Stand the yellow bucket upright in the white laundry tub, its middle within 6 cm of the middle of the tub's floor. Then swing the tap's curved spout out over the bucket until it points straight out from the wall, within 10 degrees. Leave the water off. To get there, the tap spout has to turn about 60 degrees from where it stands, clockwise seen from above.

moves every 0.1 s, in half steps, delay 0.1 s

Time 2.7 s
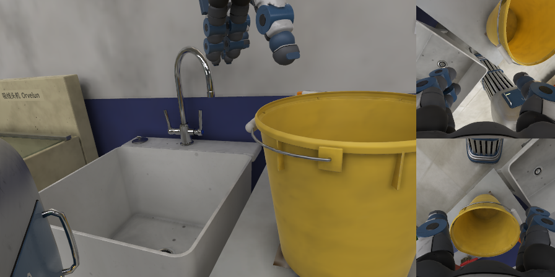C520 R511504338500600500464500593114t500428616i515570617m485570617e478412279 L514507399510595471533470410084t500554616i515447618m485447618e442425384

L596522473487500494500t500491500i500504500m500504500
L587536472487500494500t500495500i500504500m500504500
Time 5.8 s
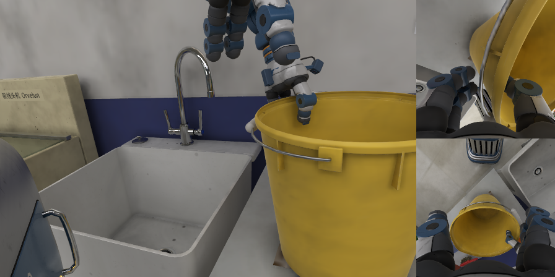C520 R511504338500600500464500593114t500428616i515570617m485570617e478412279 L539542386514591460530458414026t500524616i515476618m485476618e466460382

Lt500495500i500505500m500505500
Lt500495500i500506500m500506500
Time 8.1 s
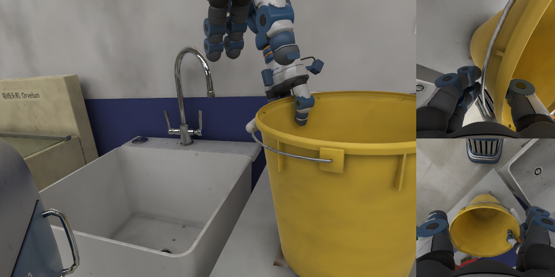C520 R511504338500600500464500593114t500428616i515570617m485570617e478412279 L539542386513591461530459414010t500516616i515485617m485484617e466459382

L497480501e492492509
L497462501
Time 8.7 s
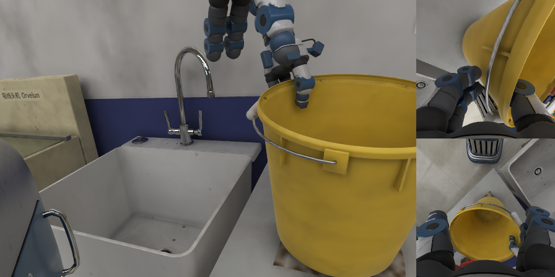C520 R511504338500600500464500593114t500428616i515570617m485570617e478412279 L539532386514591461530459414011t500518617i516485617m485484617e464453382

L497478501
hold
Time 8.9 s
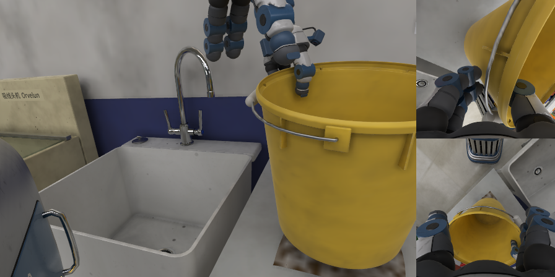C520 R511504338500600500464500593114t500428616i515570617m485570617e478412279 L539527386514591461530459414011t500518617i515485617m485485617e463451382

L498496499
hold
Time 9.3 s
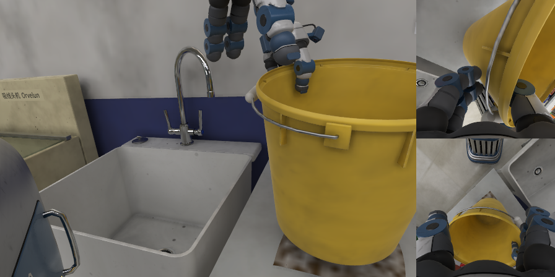C520 R511504338500600500464500593114t500428616i515570617m485570617e478412279 L539526386513591461530459414011t500518617i515485617m485485617e463450382

L458498519496490499500
L432496531494484498500
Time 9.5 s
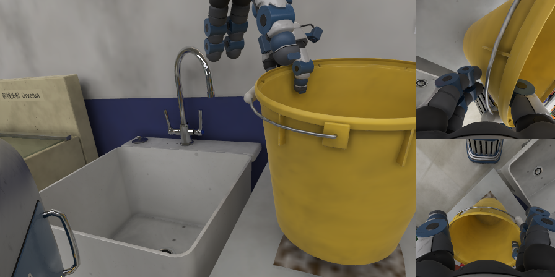C520 R511504338500600500464500593114t500428616i515570617m485570617e478412279 L537527387514591461531458415011t500518617i515485617m485485617e462449383

L414498538495480497500
L404498541495478497500t500481487i500510494
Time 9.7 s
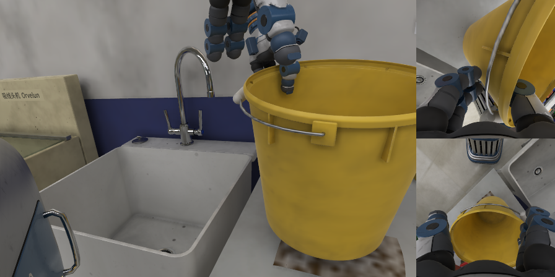C520 R511504338500600500464500593114t500428616i515570617m485570617e478412279 L531527390517590461536457417011t500518617i515485617m485485617e456443386

L401498542494478498500
L401500542494478498500
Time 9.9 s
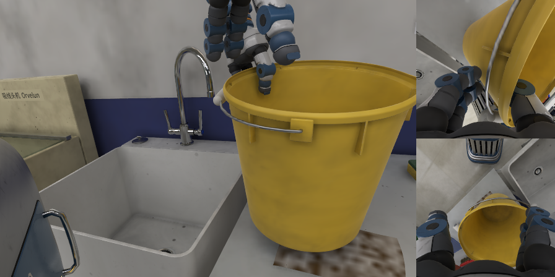C520 R511504338500600500464500593114t500428616i515570617m485570617e478412279 L520527395521590462542456421011t500518617i515485617m485485617e448437390

L401500542495478497500
L400498540495476497500
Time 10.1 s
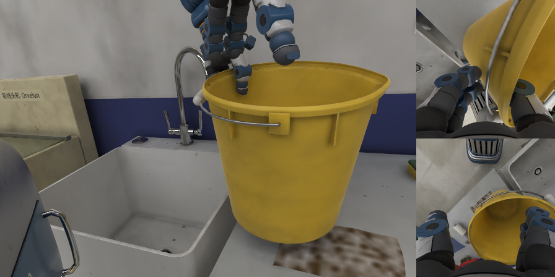C520 R511504338500600500464500593114t500428616i515570617m485570617e478412279 L509527399525589463549455425011t500518617i515485616m485485617e439433392

L401498539494476498500
L401500539496476499500
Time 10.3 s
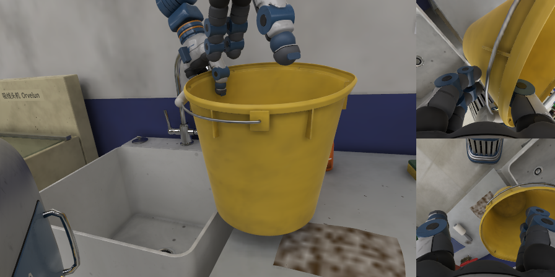C520 R511504338500600500464500593114t500428616i515570617m485570617e478412279 L498527404529589465555454430011t500518617i515485616m485485617e431429394

L401500539497476498500
L399500538495476497500
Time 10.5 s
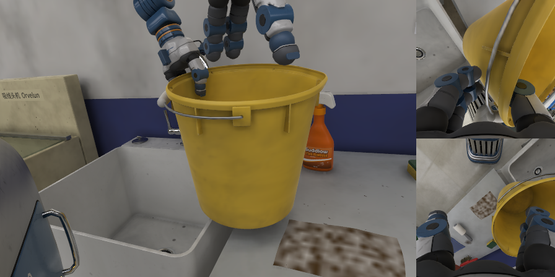C520 R511504338500600500464500593114t500428616i515570617m485570617e478412279 L487528409532589467562454436011t500518617i515485616m485485617e424426395

L399500538495476497500t500481486i499510495
L400500536495476497500e433488503
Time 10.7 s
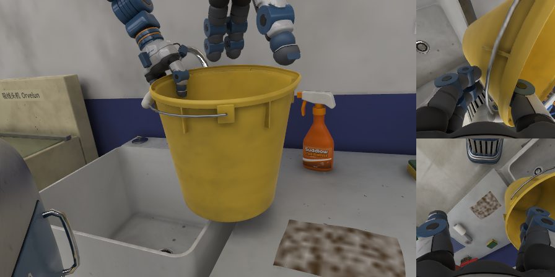C520 R511504338500600500464500593114t500428616i515570617m485570617e478412279 L476528413536588470567453443011t500518617i515485616m485485617e416423395

L400500536495474497500
L400500536495474497500
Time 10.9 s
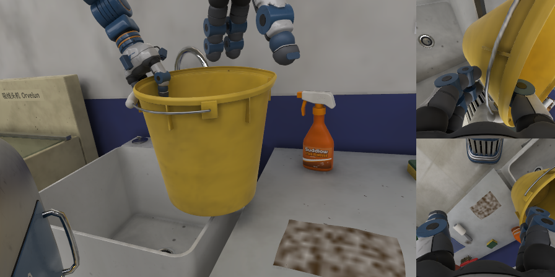C520 R511504338500600500464500593114t500428616i515570617m485570617e478412279 L465528417539588472572452450011t500518617i515485617m485484617e409422395

L400500536495474497500
L400504536495474497500
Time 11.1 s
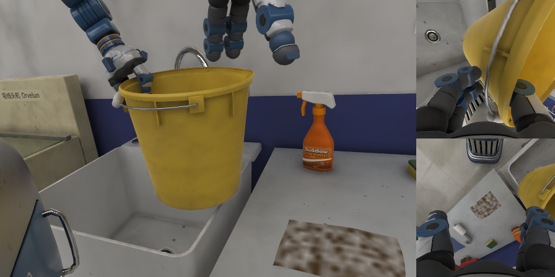C520 R511504338500600500464500593114t500428616i515570617m485570617e478412279 L454529421543587476576451458011t500518617i515485617m485485617e403421395

L400508536496474495500
L400516536496472495500
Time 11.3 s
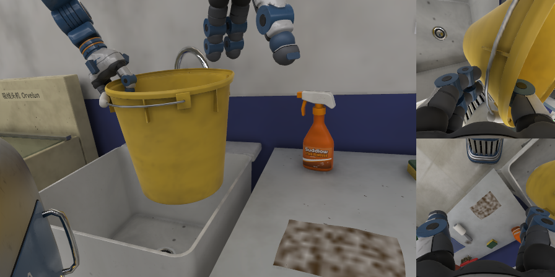C520 R511504338500600500464500593114t500428616i515570617m485570617e478412279 L442529425545587479580450467011t500518617i515485617m485485617e398420394

L404528534496472495500
L413544532496474495500
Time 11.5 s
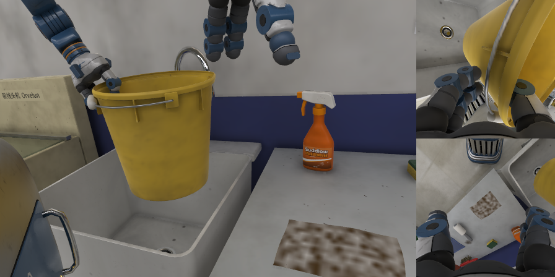C520 R511504338500600500464500593114t500428616i515570617m485570617e478412279 L431531429548586484583449476011t500518617i515485617m485485617e393421395

L420558528496478495500
L433572524498480496500
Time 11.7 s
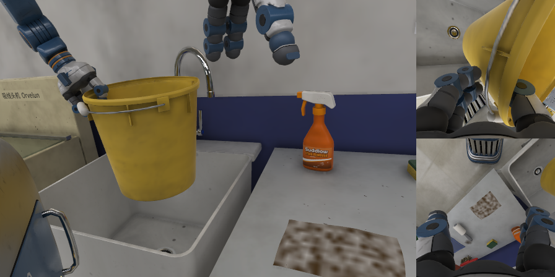C520 R511504338500600500464500593114t500428616i515570617m485570617e478412279 L421536433551585488584448485011t500518617i515485617m485485617e389425397

L445584520498484496500i500509496m500510495e459570535
L458592515498488496500e462580534
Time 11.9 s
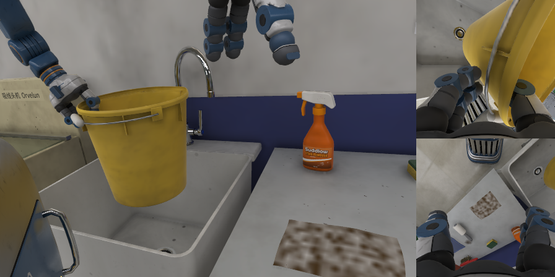C520 R511504338500600500464500593114t500428616i515570617m485570617e478412279 L414544436552585491585448492011t500518617i515485617m485485617e385432401

L472596510499490497500e467584531
L482600505499494497500e474588528
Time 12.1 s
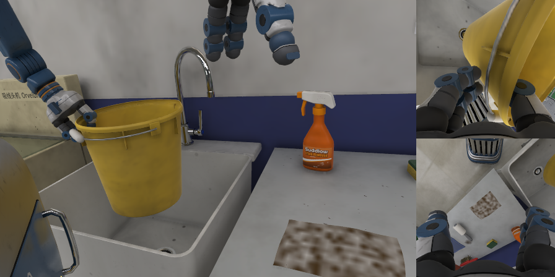C520 R511504338500600500464500593114t500428616i515570617m485570617e478412279 L409555438553585493585447497011t500518617i515484617m485484617e381441405

L489602502499496497500e479592524
L494602501e484596520
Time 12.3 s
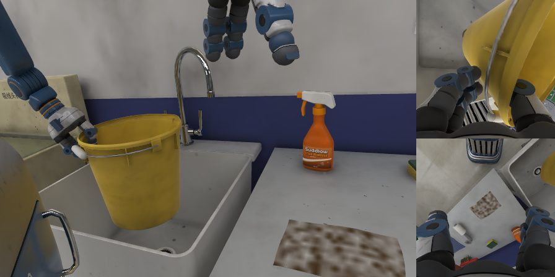C520 R511504338500600500464500593114t500428616i515570617m485570617e478412279 L407567439553585494585447499011t500518617i515484617m485484617e379451409

L497602501e488596514
L500602500
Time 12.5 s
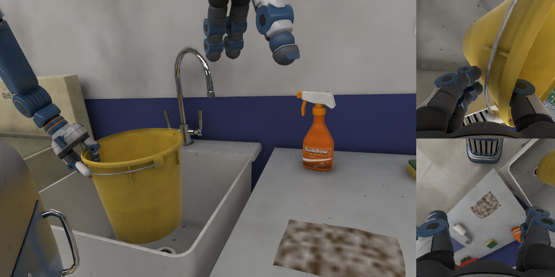C520 R511504338500600500464500593114t500428616i515570617m485570617e478412279 L406579439553585494585447500011t500518617i515484617m485484617e377461411

L501602498
L498598499
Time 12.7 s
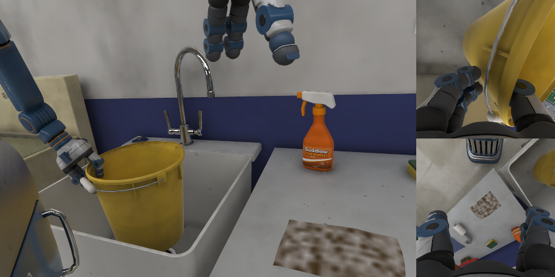C520 R511504338500600500464500593114t500428616i515570617m485570617e478412279 L406591439553585494585447500011t500518617i515484617m485484617e377473412

L498590499
L499568497t500480485
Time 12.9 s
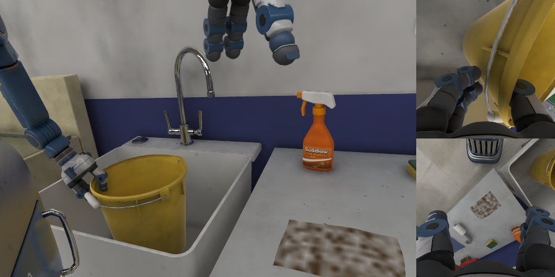C520 R511504338500600500464500593114t500428616i515570617m485570617e478412279 L406602439553585494585447500011t500518617i515484617m485484617e378484412

L501544498
L500520500
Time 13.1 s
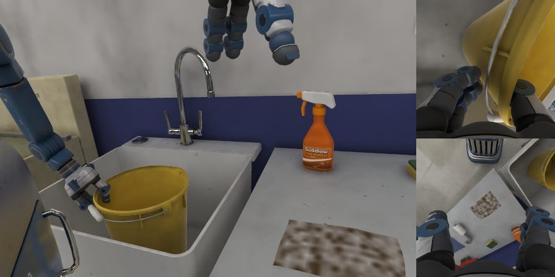C520 R511504338500600500464500593114t500428616i515570617m485570617e478412279 L406611439553585494585447500011t500518617i515484617m485484617e379493411

hold
hold
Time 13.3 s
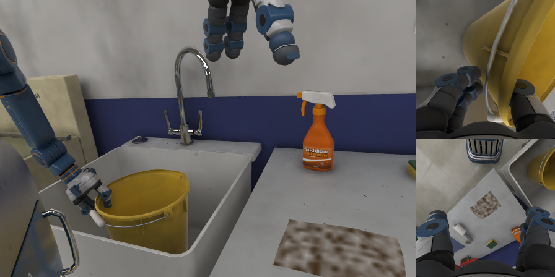C520 R511504338500600500464500593114t500428616i515570617m485570617e478412279 L406614439553585494585447500011t500518617i515484617m485484617e380497411

hold
hold
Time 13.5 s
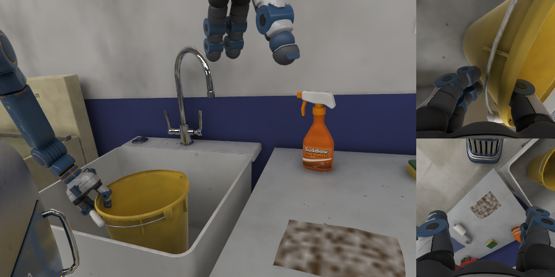C520 R511504338500600500464500593114t500428616i515570617m485570617e478412279 L406614439553585494585447500011t500518617i515484617m485484617e380497411

L500502500501500496500
L500506500
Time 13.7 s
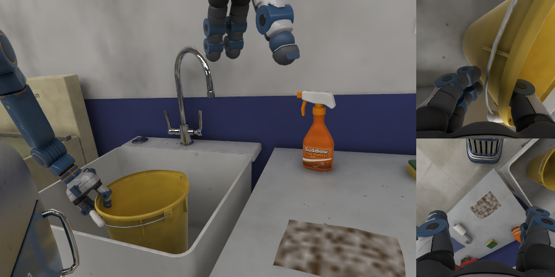C520 R511504338500600500464500593114t500428616i515570617m485570617e478412279 L406614439553585494585447500011t500518617i515484617m485484617e379497411

L498508499
L498508499
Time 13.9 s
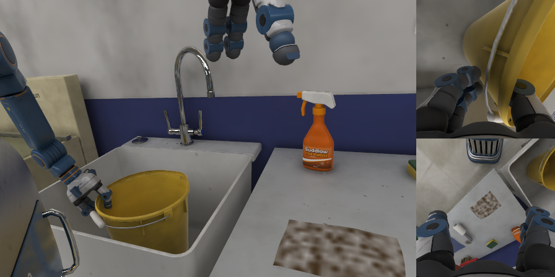C520 R511504338500600500464500593114t500428616i515570617m485570617e478412279 L406615439553585495585447500011t500518617i515484617m485484617e379498410

L498508499
L501508498
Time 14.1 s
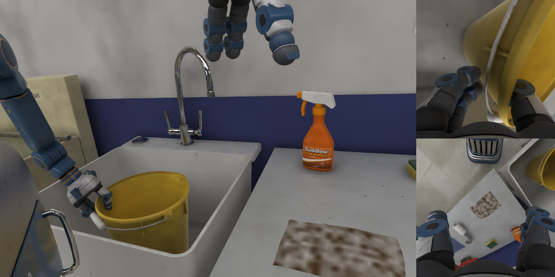C520 R511504338500600500464500593114t500428616i515570617m485570617e478412279 L406616439553585495585447500011t500518617i515484617m485484617e380499410

L501508498
L498508499
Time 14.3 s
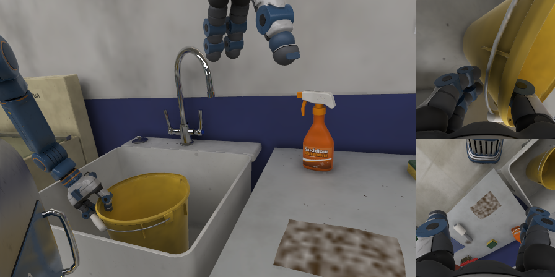C520 R511504338500600500464500593114t500428616i515570617m485570617e478412279 L406617439553585495585447500011t500518617i515484617m485484617e380501410

L498498499m500509495
hold
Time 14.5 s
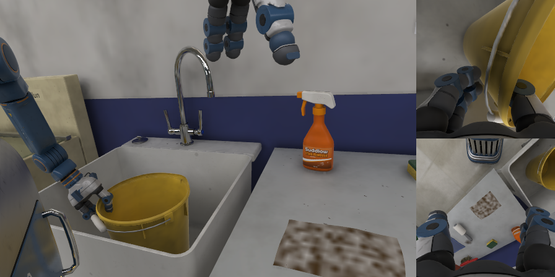C520 R511504337500600500464500593114t500428616i515570617m485570617e478412279 L406618439553585495585447500011t500518616i515484617m485484617e380502409

hold
hold
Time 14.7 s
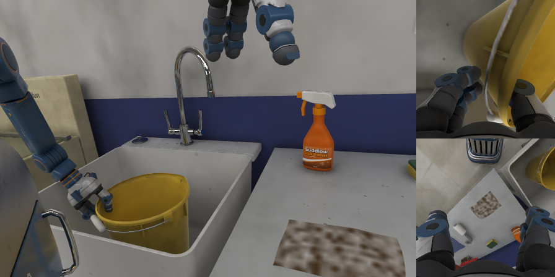C520 R511504338500600500464500593114t500428616i515570617m485570617e478412279 L406618439553585495585447500011t500518616i515484617m485484617e380501410

hold
hold
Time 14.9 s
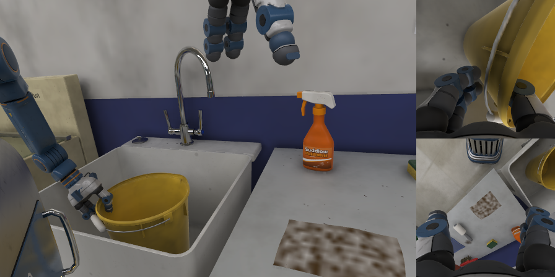C520 R511504338500600500464500593114t500428616i515570617m485570617e478412279 L406618439553585495585447500011t500517616i515484617m485484617e380501410

L498494499t500483489i499507497m499508497
L498494499500500500500t500493496i500503499m500503499
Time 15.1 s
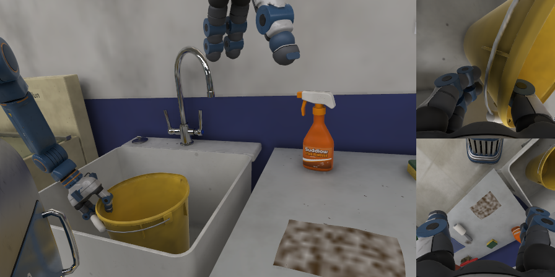C520 R511504338500600500464500593114t500428616i515570617m485570617e478412279 L406618439553585495585447500011t500517616i515484617m485484617e380501410

L500494500t500501500i500499500m500499500
L500492500t500501500
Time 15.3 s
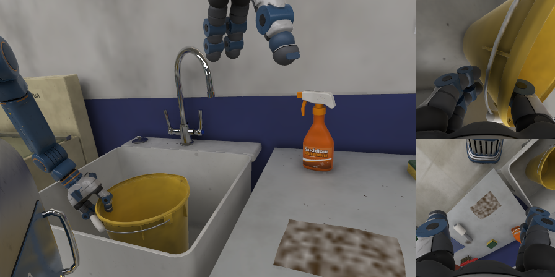C520 R511504338500600500464500593114t500428616i515570617m485570617e478412279 L406617439552585495585448500011t500518617i515484617m485484617e380500410

L498492499t500501500i500498500m500498500
L498494499t500502499i500498499m500498499
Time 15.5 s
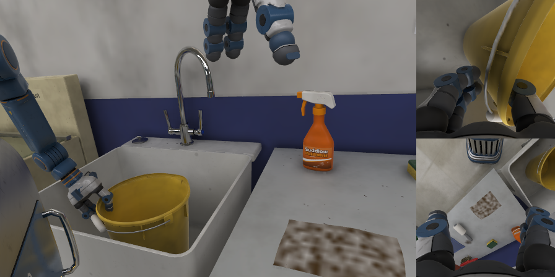C520 R511504338500600500464500593114t500428616i515570617m485570617e478412279 L406617439552585495585448500015t500520617i515483617m485482618e380500410

L500494500t500505499i500495499m500495499
L500494500t500512499i500489500m500489500
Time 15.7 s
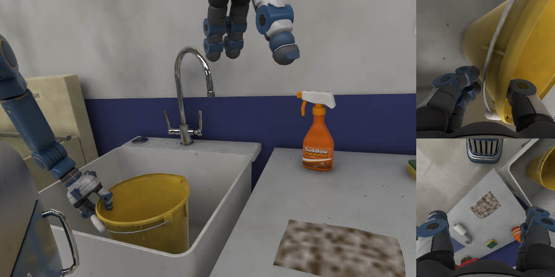C520 R511504338500600500464500593114t500428616i515570617m485570617e478412279 L406616439553585495585447500016t500520617i515482617m485482617e380499410

Lt500512499i500488500m500489500
Lt500509500
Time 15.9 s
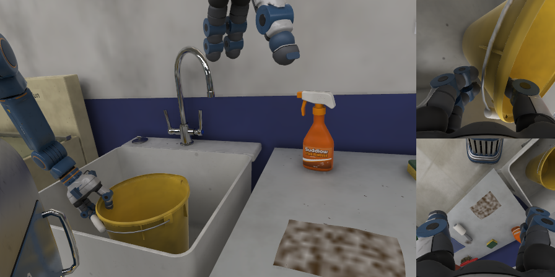C520 R511504338500600500464500593114t500428616i515570617m485570617e478412279 L406615439553585495585447500022t500524616i515479617m485479617e380499410

hold
Lt500501500i500497501
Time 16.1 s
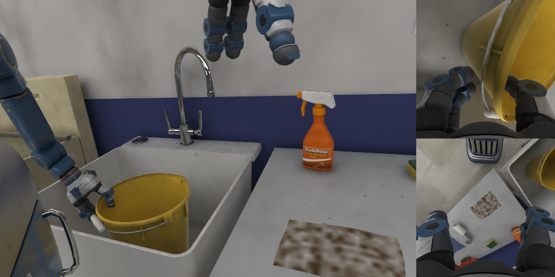C520 R511504338500600500464500593114t500428616i515570617m485570617e478412279 L406615439553585495585447500036t500531616i515472617m485472617e379499410

hold
hold
L500500500
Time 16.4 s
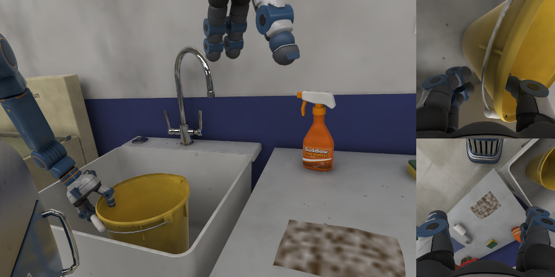C520 R511504338500600500464500593114t500428616i515570617m485570617e478412279 L406615439553585495585447500040t500532616i515469618m485470617e379499410

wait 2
L496480499t500503500i500498500m500497501
L490458500
